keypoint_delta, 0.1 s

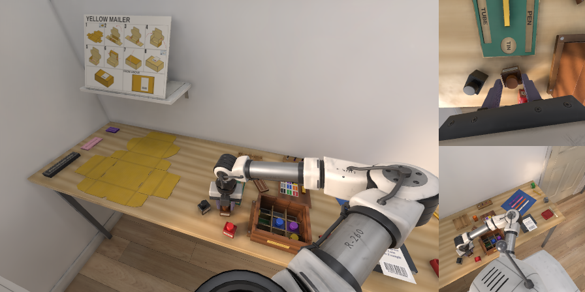R 24 603 340, 1 100 0, 99 -1 -10, 42. Base. Camera 655, 0 65 76, 100 0 0

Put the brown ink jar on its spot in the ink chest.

R500500501540500494460501502 B500500500
